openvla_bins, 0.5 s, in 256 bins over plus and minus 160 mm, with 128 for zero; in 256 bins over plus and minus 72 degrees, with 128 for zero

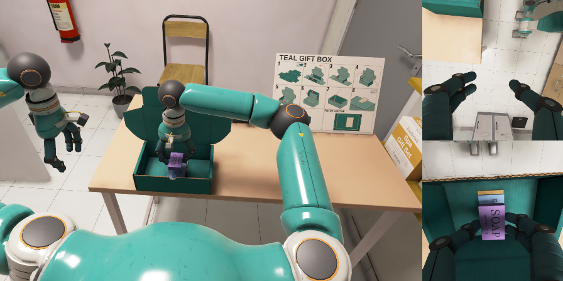R -110 57 822, -5 74 67, -100 -6 -1, 37, tips 0 -27 146, 12 27 147, -12 27 146. L -367 40 671, -4 76 65, -1 65 -76, 54, tips 0 36 146, 12 -35 147, -12 -35 147. Base. Camera 667, 4 -75 -66

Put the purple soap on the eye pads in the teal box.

127 146 144 128 128 128 45 128 125 129 128 130 129 128 130 129 128 128 128 128 128 128 109 128 128 128 128 128 128 128 128 128 128 128 128
